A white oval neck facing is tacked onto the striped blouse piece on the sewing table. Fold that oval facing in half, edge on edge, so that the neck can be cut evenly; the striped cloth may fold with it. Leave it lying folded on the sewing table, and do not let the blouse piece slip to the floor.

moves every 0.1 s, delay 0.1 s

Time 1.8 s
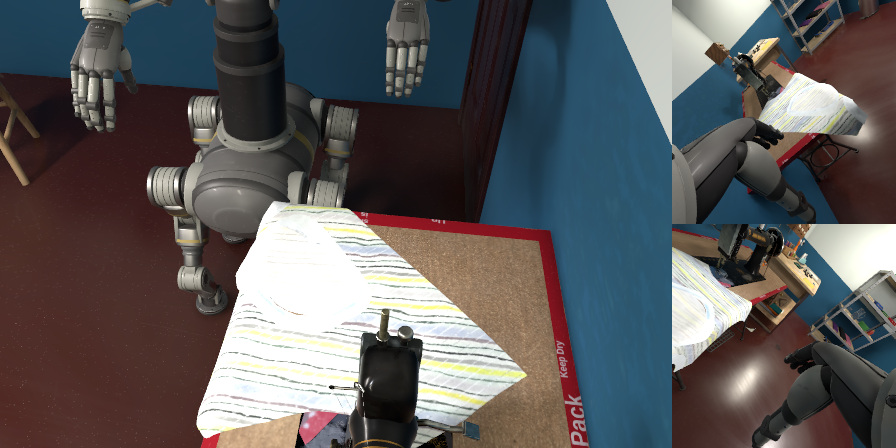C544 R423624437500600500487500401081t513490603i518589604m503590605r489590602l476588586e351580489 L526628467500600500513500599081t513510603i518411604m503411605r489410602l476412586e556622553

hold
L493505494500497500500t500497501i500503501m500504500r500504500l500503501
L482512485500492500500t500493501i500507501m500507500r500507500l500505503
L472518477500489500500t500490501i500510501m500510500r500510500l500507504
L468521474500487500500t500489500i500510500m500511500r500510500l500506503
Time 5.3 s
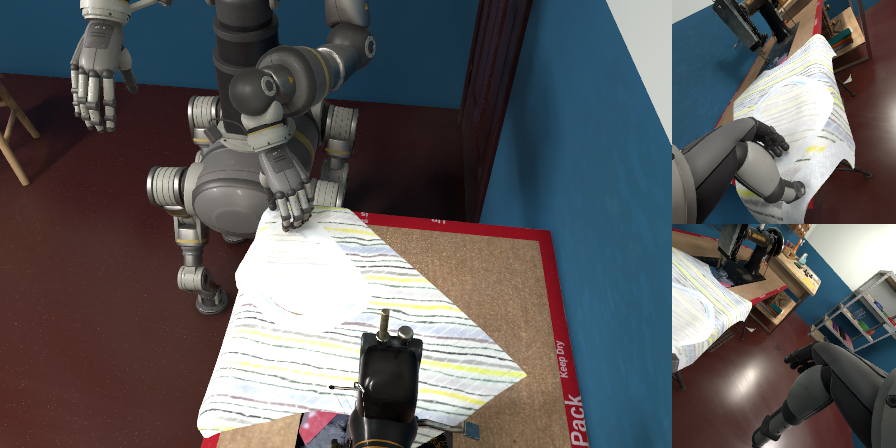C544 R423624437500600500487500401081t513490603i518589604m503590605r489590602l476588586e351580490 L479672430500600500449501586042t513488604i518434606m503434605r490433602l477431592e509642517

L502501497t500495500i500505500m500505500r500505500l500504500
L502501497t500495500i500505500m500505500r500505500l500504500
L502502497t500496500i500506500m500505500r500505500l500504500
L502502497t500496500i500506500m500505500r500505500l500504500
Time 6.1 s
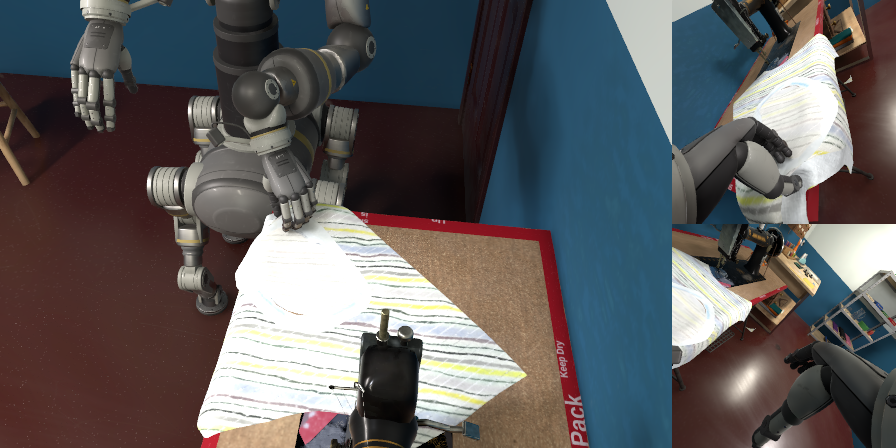C544 R423624437500600500487500401081t513490603i518589604m503590605r489590602l476588586e351580490 L481671427500600500449501586022t513480605i517446606m503446605r490445602l477441592e509642515

L502502497t500495500i500507500m500505500r500505500l500505500
L502502497t500494500i500507500m500505500r500505500l500506500
L502502498t500494500i500507499m500505500r500505500l500506500
L502502498t500494500i500508499m500505500r500505500l500506500
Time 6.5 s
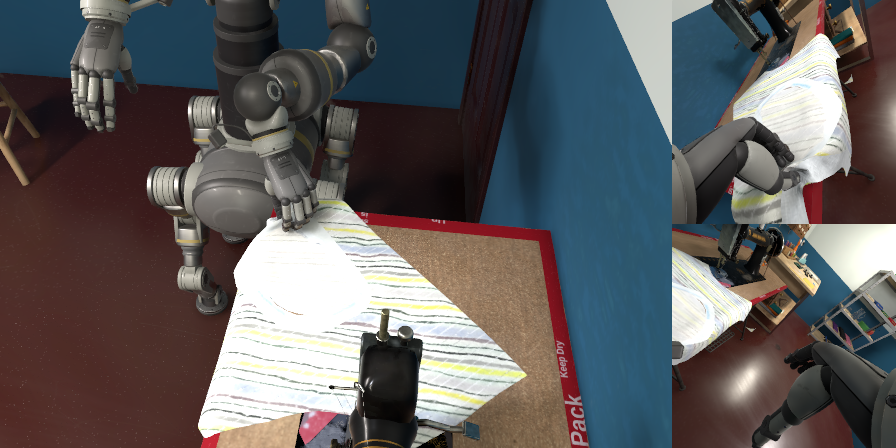C544 R423624437500600500487500401081t513490603i518589604m503590605r489590602l476588586e351580490 L482671426500600500449501586009t513475605i517453606m503452605r490451602l477448592e509642514

L502502498t500494500i500507499m500505500r500505500l500506500
L501502498t500493500i500506499m500505500r500506500l500506500
Lt500493500i500505499m500505500r500506500l500506500
L500501500t500492499m500505500r500506500l500506500
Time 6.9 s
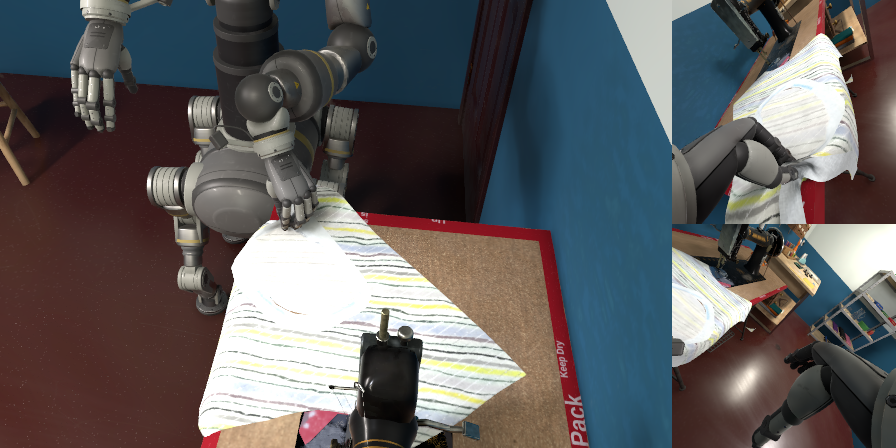C544 R423624437500600500487500401081t513490603i518589604m503590605r489590602l476588586e351580490 L482671425500600500449500586000t512471606i518459605m503457606r489458603l477455592e509641514

L501496499t501488496i499505498m500503498l500505499
L502489498t504471488i498514494m501507496
L503479496t506459476i497522488m501511493
L504474494t507455471i497524486m501512493
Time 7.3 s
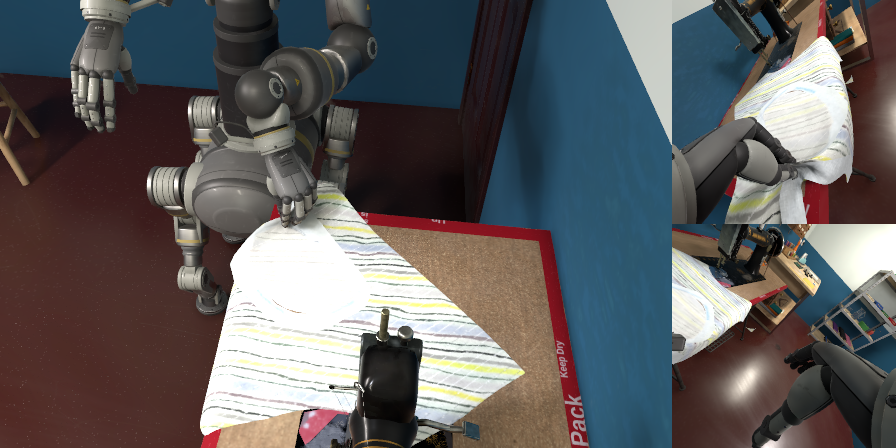C544 R423624437500600500487500401081t513490603i518589604m503590605r489590602l476588586e351580489 L483667424500600500449500586000t512469606i518459605m504459605r489462603l477460591e509641512

L506473489e504493484
L508475486501500501500
L510477484502500502500
L509481484503500502500t507457472
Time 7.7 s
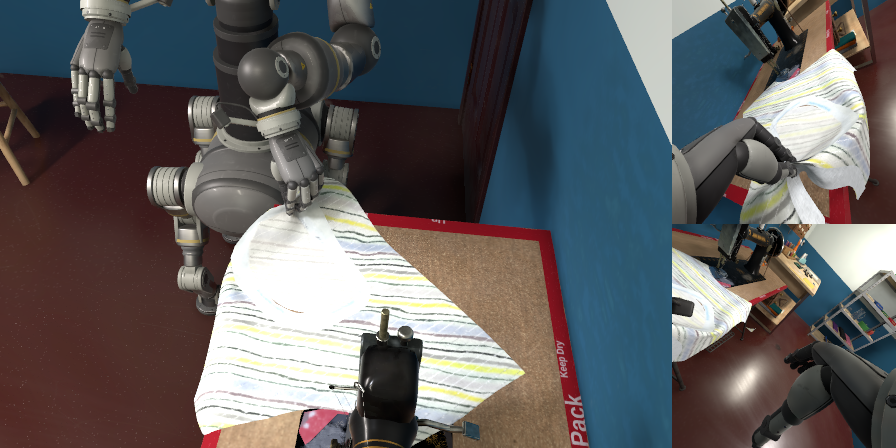C544 R423624437500600500487500401081t513490603i518589604m503590605r489590602l476588586e351580489 L486656419499600501449498586000t512468605i518458606m503460605r490462603l477460591e511638505

L506489490503500501500
hold
hold
hold
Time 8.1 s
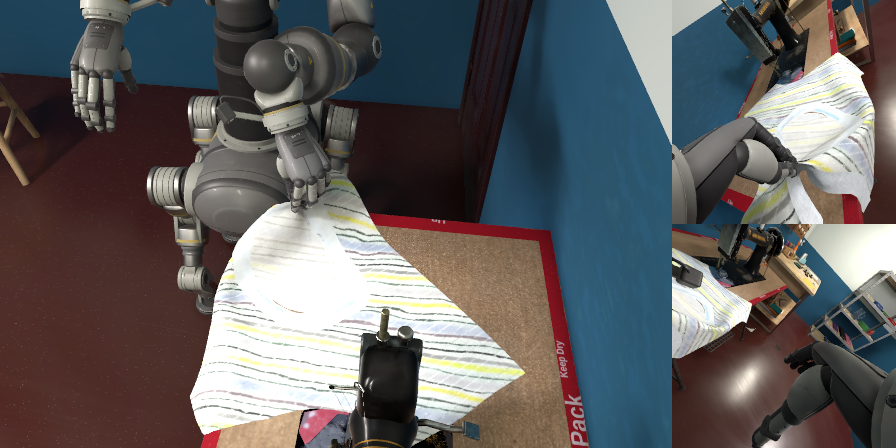C544 R423624437500600500487500401081t513490603i518589604m503590605r489590602l476588586e351580489 L487653416498600504449496586000t512468605i518458606m503460605r490462603l477460591e510636502

hold
hold
hold
L507495490502500502500
L513490479505500503500
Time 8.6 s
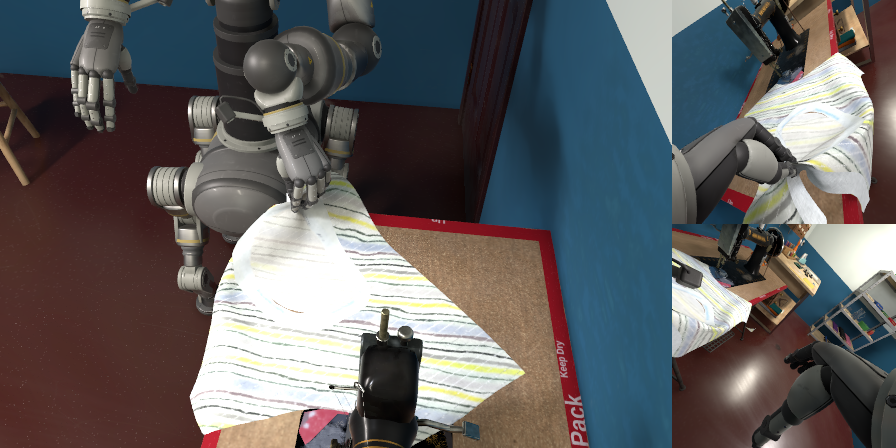C544 R423624437500600500487500401081t513490603i518589604m503590605r489590602l476588586e351580489 L488653415497600505449494586000t512468605i518458606m503460605r490462603l477460591e510635500

L518488470506500504500
L520492467507500504500
L521498466507500504500
L521505466507500504500
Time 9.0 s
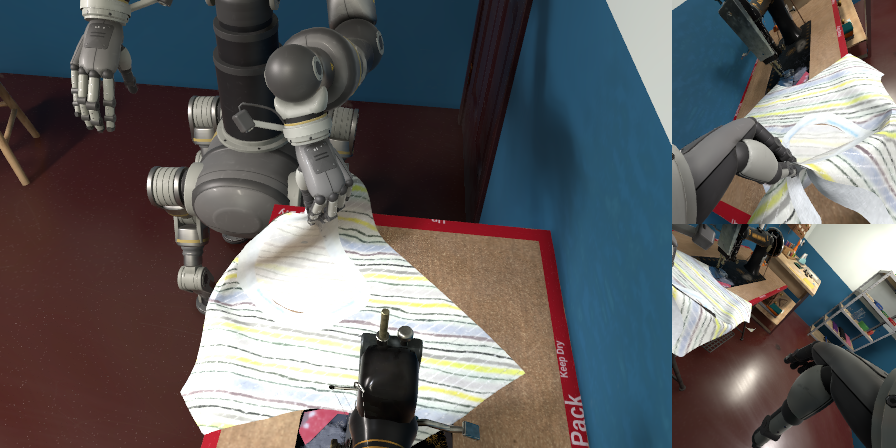C544 R423624437500600500487500401081t513490603i518589604m503590605r489590602l476588586e351580489 L496649402491598515449483584000t512468605i518458606m503460605r490462603l477460591e510626488

L520512467507500504500
L518518469507500504500
L516524473506500504500
L513528478506500504500
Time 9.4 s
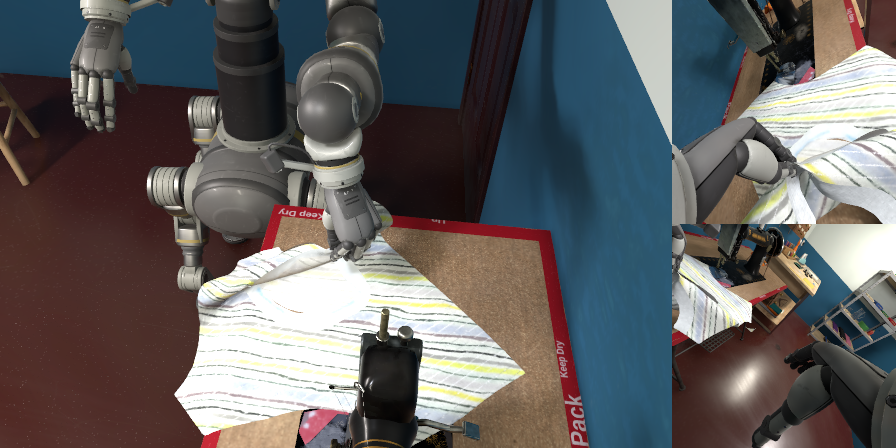C544 R423624437500600500487500401081t513490603i518589604m503590605r489590602l476588586e351580489 L504656389485596525451471582000t512468605i518458606m503460605r490462603l477460591e509615476

L509529486504500503500
L506527492502500501500
L503523496
L501516498
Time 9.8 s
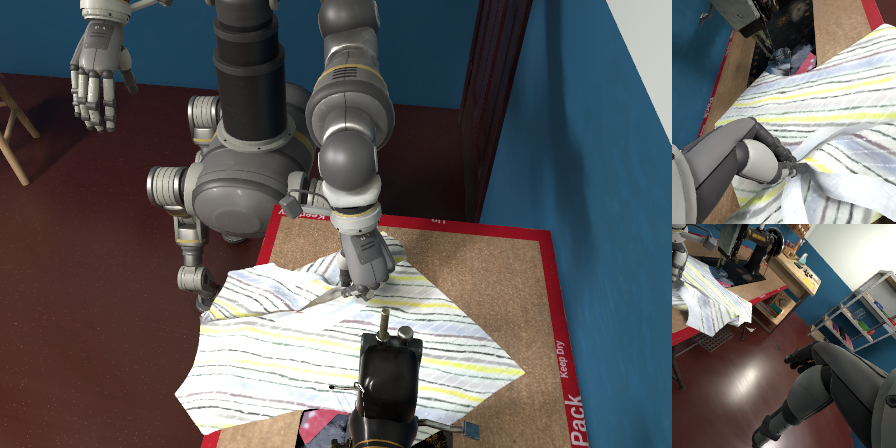C544 R423624437500600500487500401081t513490603i518589604m503590605r489590602l476588586e351580489 L507667385482594529452466581000t512468605i518458606m503460605r490462603l477460591e506605469

L500509500
L501503500
hold
hold
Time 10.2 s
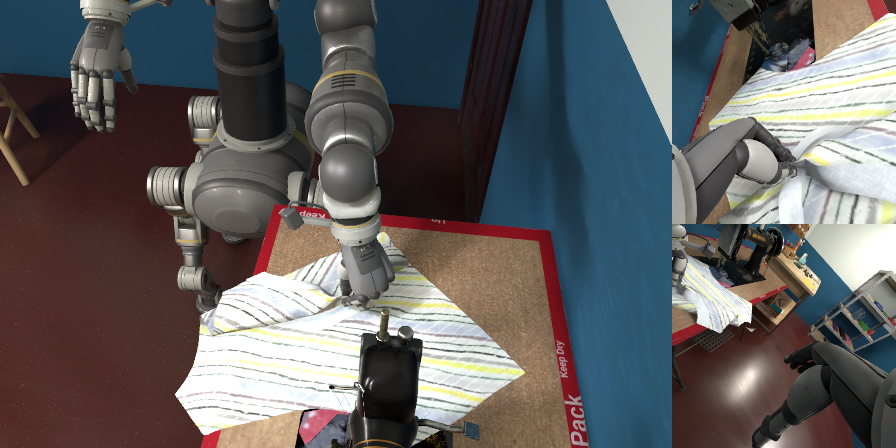C544 R423624437500600500487500401081t513490603i518589604m503590605r489590602l476588586e351580489 L507669385483594529452466581000t512468605i518458606m503460605r490462603l477460591e505604469

L500499500
L500498500t505465480i497518490m501505496r499495501l498496502
L500498500t502490494i499497499m500489500r498482502l497484503
L500498500t501517499i500480501m500477501r499474501l499473501
L500497500t500527500i500476500m500476501r499473500l501474499
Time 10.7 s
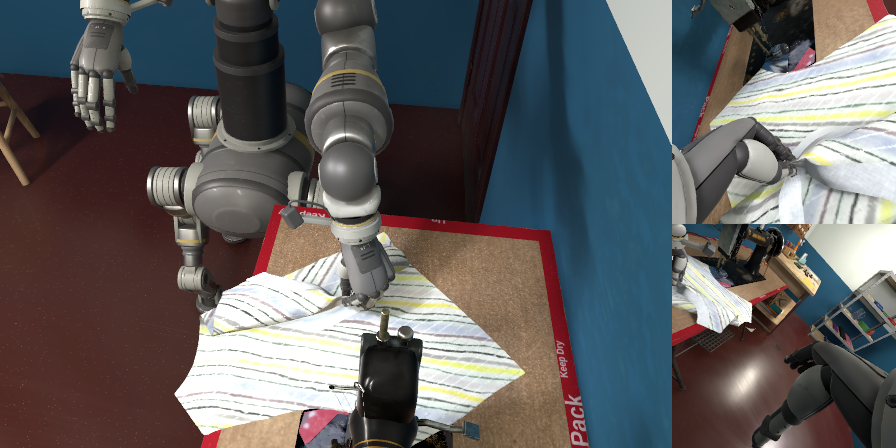C544 R423624437500600500487500401081t513490603i518589604m503590605r489590602l476588586e351580489 L507669385483594529452466581000t512465603i518454606m504453605r488451604l474450594e505604469

L501496500t500530501i499478499m500483500r501486498l502484498
L502491498t500515500i499487499m500489499r502492498l502492498
L503485495t500504499i499495499r502496499
L502477495498500499500m500497500
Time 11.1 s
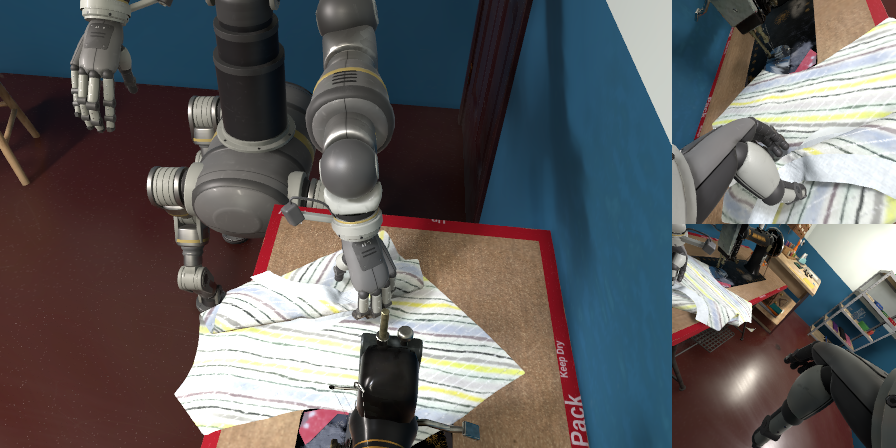C544 R423624437500600500487500401081t513490603i518589604m503590605r489590602l476588586e351580489 L507666384483594529452466581050t513493604i517430605m503431605r489431602l476429592e506604468

L501471498496500497500t500499500
L498464503493500496500
L495459508492500495500
L491460515493499496500
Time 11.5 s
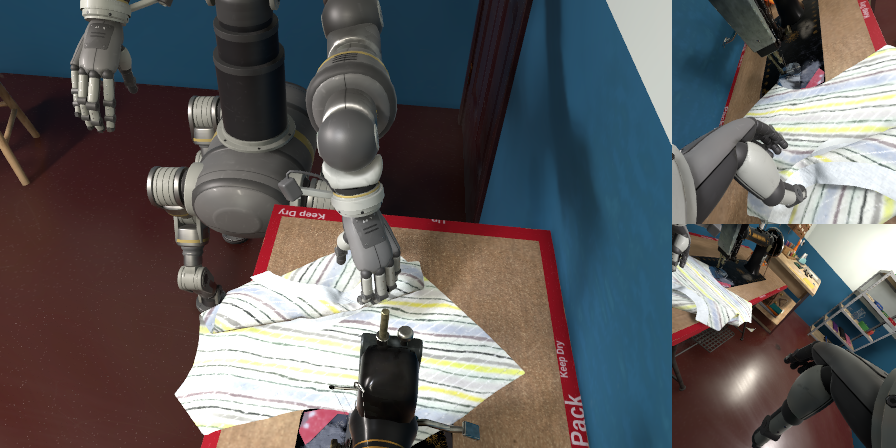C544 R423624437500600500487500401081t513490603i518589604m503590605r489590602l476588586e351580489 L507652384487597522450475583050t513492604i517429605m503429605r490429603l477427592e509611474

L489462519494500497500
L489466519495500497500
L491472516496500497500e506507507
L494484509
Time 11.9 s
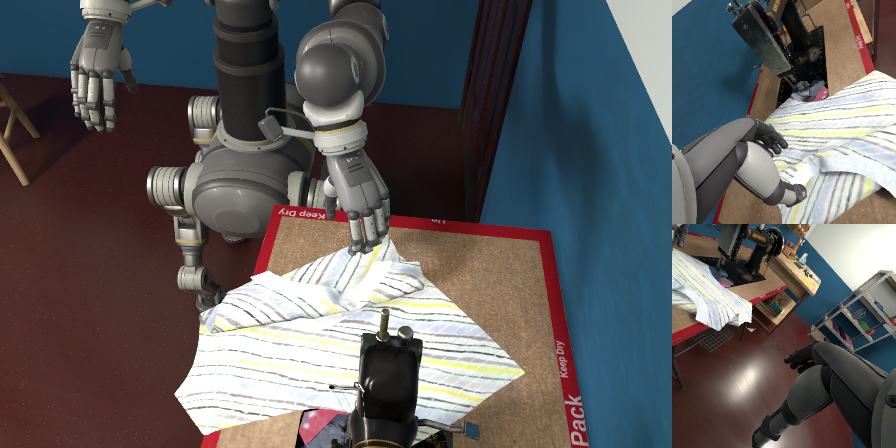C544 R423624437500600500487500401081t513490603i518589604m503590605r489590602l476588586e351580489 L503637391492599513449485585050t513492604i517429605m503429605r490429603l477427592e512617479

L498494503
hold
hold
hold
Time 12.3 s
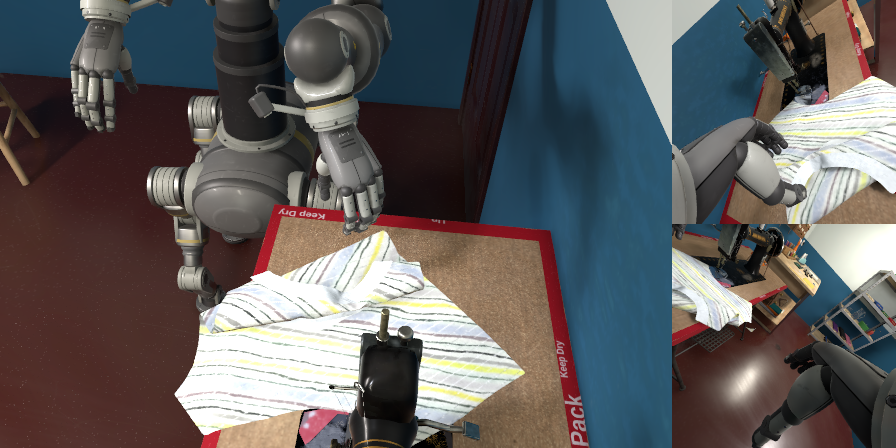C544 R423624437500600500487500401081t513490603i518589604m503590605r489590602l476588586e351580489 L502634392493599512449486585050t513492604i517429605m503429605r490429603l477427592e512617479

hold
hold
hold
hold
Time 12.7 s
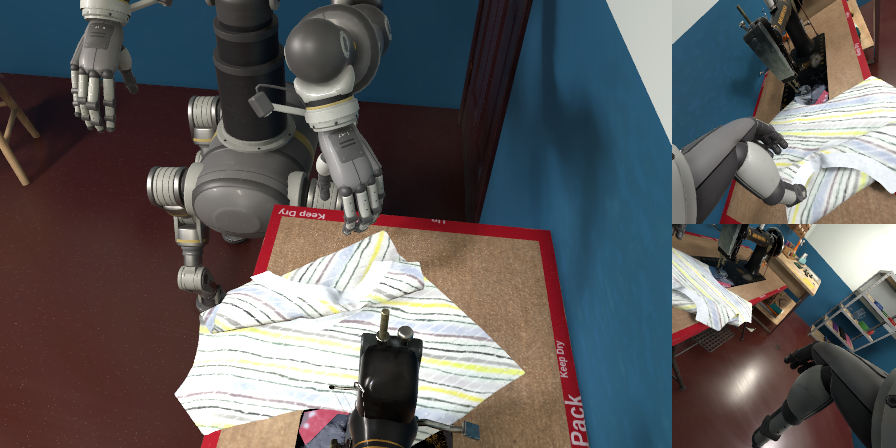C544 R423624437500600500487500401081t513490603i518589604m503590605r489590602l476588586e351580489 L502634392493599512449486585050t513492604i517429605m503429605r490429603l477427592e512617479

hold
hold
hold
hold
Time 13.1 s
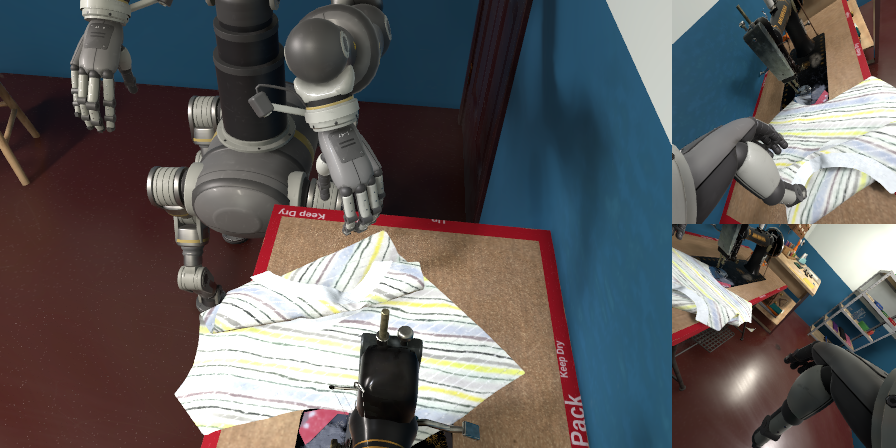C544 R423624437500600500487500401081t513490603i518589604m503590605r489590602l476588586e351580489 L502634392493599512449486585050t513492604i517429605m503429605r490429603l477427592e512617479

done
